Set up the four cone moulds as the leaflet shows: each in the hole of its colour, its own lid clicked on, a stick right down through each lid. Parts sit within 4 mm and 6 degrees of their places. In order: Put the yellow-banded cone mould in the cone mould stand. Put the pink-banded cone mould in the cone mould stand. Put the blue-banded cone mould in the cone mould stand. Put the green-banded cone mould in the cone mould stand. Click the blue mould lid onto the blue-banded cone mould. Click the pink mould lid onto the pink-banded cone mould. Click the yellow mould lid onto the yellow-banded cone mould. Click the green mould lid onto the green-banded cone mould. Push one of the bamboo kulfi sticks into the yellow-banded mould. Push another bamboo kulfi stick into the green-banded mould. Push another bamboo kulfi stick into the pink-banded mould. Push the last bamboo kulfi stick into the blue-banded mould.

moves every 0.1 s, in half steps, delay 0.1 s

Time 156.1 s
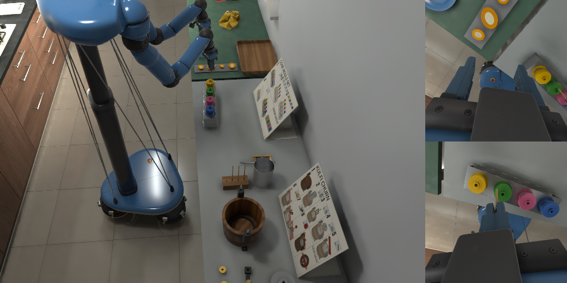C548 R495829693511599507552500415004e444790625 L485823756510599507555500416063e415790711

R489500563496492506500
R494500537499496503500
R498500516501498502500
hold
hold
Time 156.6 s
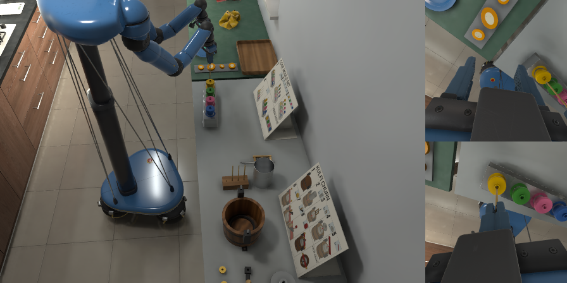C548 R493829703508600506556501417004e447785633 L485823756510599507555500416063e415790711

R499498498
R500500500
R500508500499500498500
R500516500
R498522501499498498500
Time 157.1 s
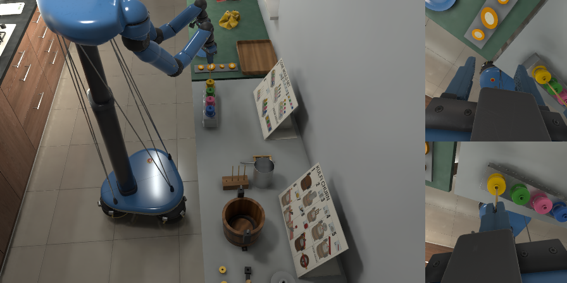C548 R493831703508600506556500417004e447785633 L485823756510599507555500416063e415790711

R498524501
R500528500
R500534500
R500548500
R499562498
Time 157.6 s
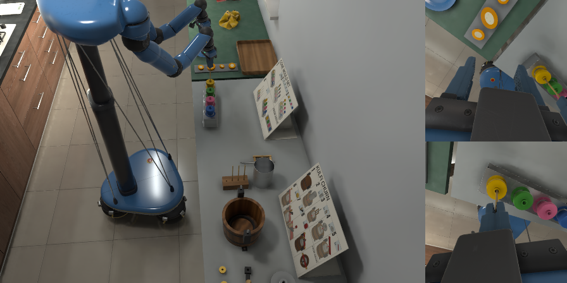C548 R493841703509599505556499417004e446786632 L485823756510599507555500416063e415790711

R499568498
R500568500
R500558500
R500546500
R500532500
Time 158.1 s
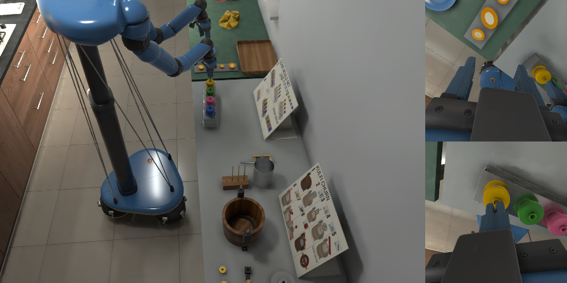C548 R493858703509599505557499417004e447785633 L485823756510599507555500416063e415790711

R500522500500500500522
R500512500
hold
hold
hold
